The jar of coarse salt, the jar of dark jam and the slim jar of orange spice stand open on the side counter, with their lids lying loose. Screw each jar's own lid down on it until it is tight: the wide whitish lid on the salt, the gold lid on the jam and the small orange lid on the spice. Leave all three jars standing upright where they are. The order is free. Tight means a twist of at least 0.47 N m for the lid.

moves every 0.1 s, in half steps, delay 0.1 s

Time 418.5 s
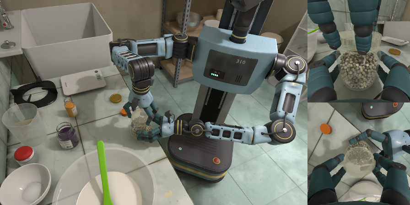C544 R494649389500600501590501456061t518462631i519539631m481539631r481462631e470619457 L495665389402512513513499599082t519549631i519451631m481451631r481548631e625652374

Ri503462489m503462489r503536489 Lt500504500i500496500m500496500r500504500
Ri503462489m503462489r503537489 Lt500510500i500491500m500491500r500510500
Ri503462489m503462489r503537489 Lt500515500i500484499m500484499r500517499
Ri503462489m503462489r503537489 Lt500512500i500489500m500488500r500513500
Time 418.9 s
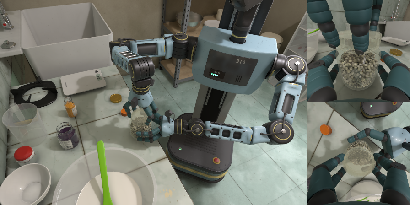C544 R494649389499600500588501453060t518462631i519539631m481539631r481462631e470618457 L495665389401512510510500600102t519559631i519441631m481441631r481558631e626654376

Ri503462489m503462489r503537489 Lt500505500i500495500m500494500r500507500
Ri503462489m503462489r503537489 Lr500501500
Ri503462489m503462489r503537489 Lm500501500
R493496502500504500500i503462489m503462489r503537489 L516498501
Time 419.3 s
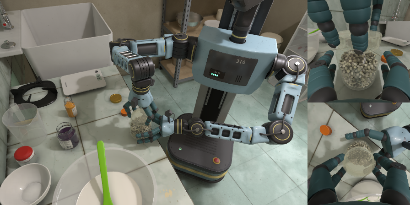C544 R494649389499600500588501453060t518462631i519539631m481539631r481462631e470618457 L495665389401512509509500600112t519564631i519435631m481435631r481564631e626655376

R470496503500508500500i503462489m503462489r503537489 L540498498
R442496504500516500500i503462489m503462489r503536489 L565498497
R413496507500522500500i503462489m503462489r503536489 L583498494
R391496510499528501500i503462489m503462489r503537489 L590498495
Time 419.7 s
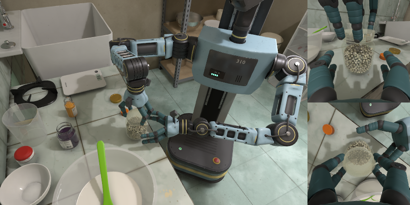C544 R486649389500600500584500446060t518462631i519539631m481539631r481462631e470618459 L503665388401512509509500600112t519564631i519435631m481436631r481564631e634657374

R377496511499532501500t500524496i503462489m503462489r503537489 L589500494
R373496512499534501500i503462489m503462489r503537489 L572500498
R373498512500536503500i503462489m503462489r503537489 L545498498
R393510511500530503500i503462488m503462489r503537489
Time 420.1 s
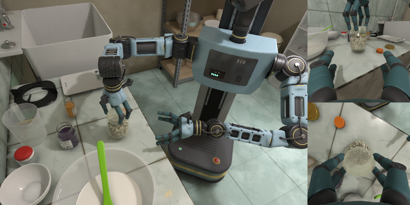C544 R465649391500600500573500431060t519462631i519539631m481539631r481462631e469618463 L516665387401512509509500600112t519564631i519435631m481436631r481564631e646657373

R423528508500520503500i503462488m503462489r503537489
R458536505i503462488m503462489r503537489
R482532502499506501500i503462488m503462489r503537489
R496522502i503462488m503462489r503537489
